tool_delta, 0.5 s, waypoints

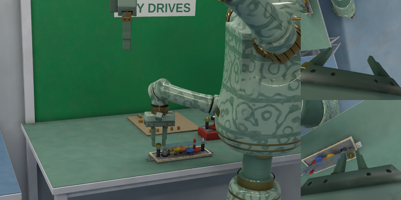R 51 682 1803, 0 100 0, -98 0 -18, 30. L -55 214 1311, 0 100 0, 4 0 -100, 110. Base. Camera 1550, 1 27 96, 100 -3 0

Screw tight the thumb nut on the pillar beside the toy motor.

R500500500500500431498 L500500500 B500500500
